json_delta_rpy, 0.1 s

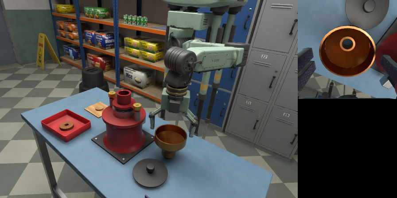R 715 281 117, 0 0 -100, 48 -88 0, 120. Camera 1177 531 512, -70 -54 -47, -63 78 5

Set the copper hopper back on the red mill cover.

{"arm": {"position": {"x": 0.0, "y": -0.1, "z": -8.7}}}
